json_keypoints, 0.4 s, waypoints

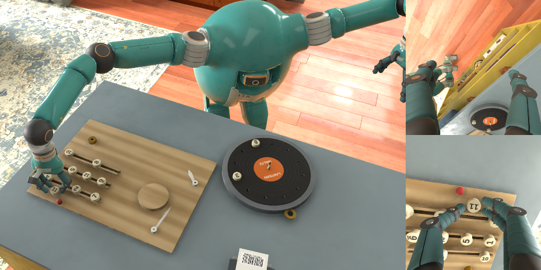R 416 -752 40, 7 -12 -99, -43 -90 8, 29, tips 0 -23 146, 12 23 147, -12 23 147. L 370 382 186, 0 0 -100, 100 -2 0, 126, tips 0 75 145, 12 -74 147, -12 -74 146. Base. Camera 1119 -456 986, -64 16 -75, 24 97 0
{"right": {"points": [407.3, -737.5, 158.7, 426.7, -729.7, 38.0, 405.6, -773.9, 41.7], "thumb": [0.0, -23.3, 145.5], "index": [11.5, 22.9, 146.8], "middle": [-11.5, 22.9, 146.8]}, "left": {"points": [370.3, 381.0, 305.5, 443.5, 380.5, 185.6, 297.4, 382.8, 185.5], "thumb": [0.0, 75.2, 145.3], "index": [11.5, -74.1, 146.6], "middle": [-11.5, -73.7, 146.4]}, "base": [0.0, 0.0, 0.000]}

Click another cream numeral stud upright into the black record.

{"right": {"points": [407.2, -737.5, 152.7, 426.8, -729.5, 32.0, 405.5, -774.1, 35.7], "thumb": [0.0, -22.5, 145.4], "index": [11.5, 23.0, 147.0], "middle": [-11.5, 23.2, 147.5]}, "left": {"points": [370.3, 382.1, 305.2, 443.4, 380.2, 185.3, 297.4, 382.7, 185.2], "index": [11.5, -73.3, 146.2], "middle": [-11.5, -73.7, 146.3]}, "base": [0.0, -0.1, 0.000]}
